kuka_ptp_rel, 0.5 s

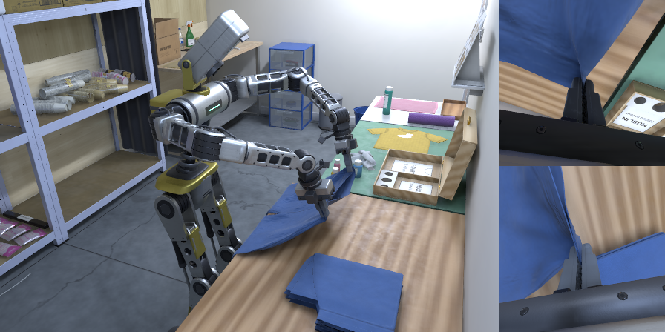R joints 97 33 -114 79 -82 50 -44, 585 -148 164, 29 23 -93, 96 -7 28, 3. L joints 98 37 -115 79 95 -53 43, 585 198 163, 30 -15 -94, 0 99 -15, 3. Torso joints 464. Base. Camera 879 -1282 893, -40 81 -44, 90 43 -3

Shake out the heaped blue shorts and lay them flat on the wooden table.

R: PTP_REL {A1 -0.06, A2 -0.07, A3 0.02, A4 -0.14, A5 0.06, A6 0.02, A7 -0.09}
R: GRIP(0.0)
L: PTP_REL {A1 -0.07, A2 -0.05, A3 0.03, A4 -0.14, A5 0.05, A6 -0.01, A7 -0.10}
L: GRIP(0.8)
SET_base({forward 54.3, left 0.0, turn_left 0.00})
